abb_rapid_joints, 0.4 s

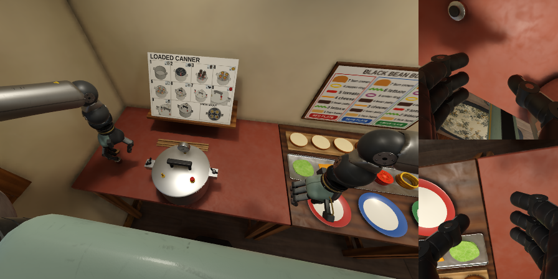R joints 108 64 -128 135 -69 -10 70, 355 -295 1009, 1 0 -100, 6 100 1, 45, tips 0 -30 145, 23 32 147, 0 32 147, -23 33 147. L joints 102 68 -126 98 -68 0 -122, 454 469 971, -4 5 -100, 48 -88 -6, 44, tips 0 32 145, 23 -30 147, 0 -30 147, -23 -30 147. Torso joints 871. Base. Camera 127 13 1589, 59 10 -80, 16 -99 0
T_ROB_R: MoveAbsJ [108.2,64.1,-127.5,135.0,-68.8,-9.5,69.9], vmax, fine, tool0;
T_ROB_R: g_MoveTo 45.2;
T_ROB_R: Set_thumb [0.0,-30.5,145.3];
T_ROB_R: Set_index [23.0,32.5,146.9];
T_ROB_R: Set_middle [0.0,32.5,147.0];
T_ROB_R: Set_ring [-23.0,32.5,146.7];
T_ROB_L: MoveAbsJ [102.1,67.7,-125.9,98.1,-68.4,-0.3,-122.3], vmax, fine, tool0;
T_ROB_L: g_MoveTo 43.5;
T_ROB_L: Set_thumb [0.0,31.6,144.8];
T_ROB_L: Set_index [23.0,-29.7,146.7];
T_ROB_L: Set_middle [0.0,-29.6,146.5];
T_ROB_L: Set_ring [-23.0,-29.6,146.8];
Set_torso [870.6];
Set_base [0.0,0.0,0.0];

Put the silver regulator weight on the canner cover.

T_ROB_R: MoveAbsJ [108.5,64.1,-127.7,135.1,-68.7,-9.4,69.9], vmax, fine, tool0;
T_ROB_R: g_MoveTo 45.3;
T_ROB_R: Set_thumb [0.0,-30.5,145.2];
T_ROB_R: Set_index [23.0,32.7,147.1];
T_ROB_R: Set_middle [0.0,32.2,146.2];
T_ROB_R: Set_ring [-23.0,33.2,147.0];
T_ROB_L: MoveAbsJ [91.3,65.6,-124.5,77.7,-59.8,5.0,-136.6], vmax, fine, tool0;
T_ROB_L: g_MoveTo 43.6;
T_ROB_L: Set_thumb [0.0,31.9,144.8];
T_ROB_L: Set_index [23.0,-29.5,146.8];
T_ROB_L: Set_middle [0.0,-29.2,146.4];
T_ROB_L: Set_ring [-23.0,-29.4,146.9];
Set_torso [869.7];
Set_base [0.0,-0.1,0.0];
